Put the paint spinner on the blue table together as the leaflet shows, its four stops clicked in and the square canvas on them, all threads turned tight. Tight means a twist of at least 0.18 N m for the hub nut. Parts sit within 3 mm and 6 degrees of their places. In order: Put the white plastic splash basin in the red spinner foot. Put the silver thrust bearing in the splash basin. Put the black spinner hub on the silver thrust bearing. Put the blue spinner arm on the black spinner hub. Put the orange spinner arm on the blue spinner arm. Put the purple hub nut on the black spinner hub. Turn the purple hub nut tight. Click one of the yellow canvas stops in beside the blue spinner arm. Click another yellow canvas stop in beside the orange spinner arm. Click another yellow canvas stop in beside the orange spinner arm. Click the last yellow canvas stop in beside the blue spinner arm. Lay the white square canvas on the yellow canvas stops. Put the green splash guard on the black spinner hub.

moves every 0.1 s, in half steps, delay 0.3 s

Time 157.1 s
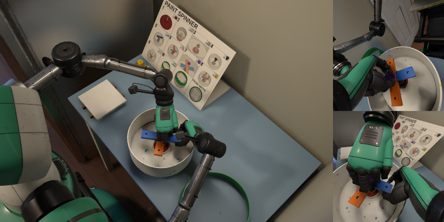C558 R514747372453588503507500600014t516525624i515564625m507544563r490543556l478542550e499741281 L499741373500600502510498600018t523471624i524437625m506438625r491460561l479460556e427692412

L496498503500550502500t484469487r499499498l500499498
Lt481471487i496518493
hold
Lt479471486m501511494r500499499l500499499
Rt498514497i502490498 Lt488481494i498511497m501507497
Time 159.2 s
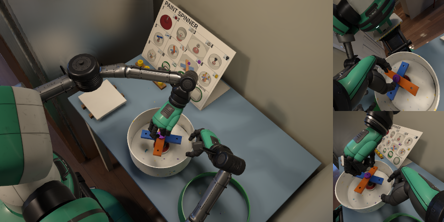C558 R525733353445582513521499598027t515518624i515575625m506544574r490540565l478539560e502739269 L499730373499600502564499577038t516480624i524427625m506426626r490460564l479461558e436686402

R513500467501506506500 L500498500499396496500l500500501e416494567
R508500480 L500498498499396496500
R504500491498500502500 L498500500499396496500e420472545
L498500500499398496500
R500498500500500500500 L498498500499404496500e448448517
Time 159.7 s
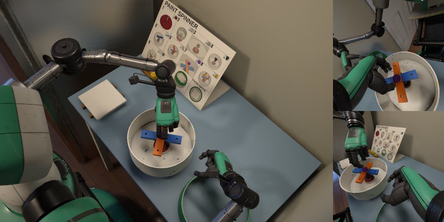C558 R531733340440577520532500595027t515518624i515575625m506543574r490540566l478539560e500740261 L499729373499600503476497597038t515480624i524427625m506426625r490459566l479461560e415684420

L500498498499410496500
R500500500 L499500496499414496500
L499500496500414498500
L500500498502410498500e521474483
Re497504507 L500500500502402498500
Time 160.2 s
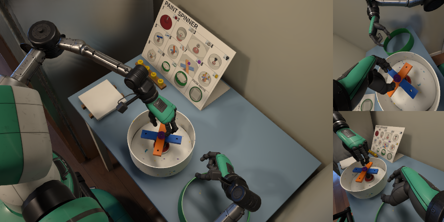C558 R532733339439577520532500595027t515518624i515575625m506543574r490540566l478539560e500740261 L499729373499600502409498542038t515480624i524427625m506426625r490459566l479461560e404671424

L502498500502424498500
L502498500502464498500
hold
hold
hold
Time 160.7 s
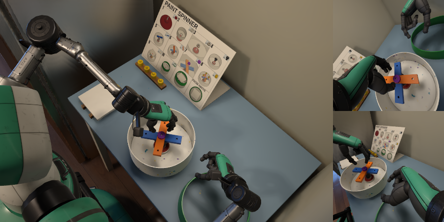C558 R532733339439577520531500595027t515518624i515575625m506543574r490540566l478539560e499740262 L499729373499600502405500470038t515480624i524427625m506426625r490459566l479461560e410666419

hold
L500500500500458500500
L500500500500422500500e555480458
L502498498502440500500
hold
